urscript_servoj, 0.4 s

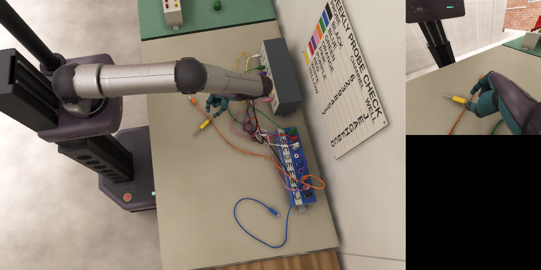R joints 10 83 20 55 -11 97 -109, 468 -10 52, -50 -42 -76, -65 76 0, 8, tips 15 30 124, 15 63 125, 7 43 74, -10 40 66, -21 39 60. Torso joints 839. Base. Camera 422 -490 1168, 0 33 -94, 99 -14 -5
servoj([0.1726, 1.4436, 0.3572, 0.9513, -0.1923, 1.6992, -1.9041])
rq_move(232)
set_thumb([0.015, 0.030, 0.124])
set_index([0.015, 0.063, 0.125])
set_middle([0.007, 0.043, 0.074])
set_ring([-0.010, 0.040, 0.066])
set_little([-0.021, 0.039, 0.060])
set_torso([0.839])
set_base([0.000, 0.000, 0.0000])

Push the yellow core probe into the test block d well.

servoj([0.2185, 1.4362, 0.3456, 1.0285, -0.1994, 1.6296, -1.9194])
rq_move(222)
set_thumb([0.015, 0.028, 0.124])
set_index([0.015, 0.066, 0.125])
set_middle([0.006, 0.043, 0.074])
set_base([0.000, 0.000, 0.0004])
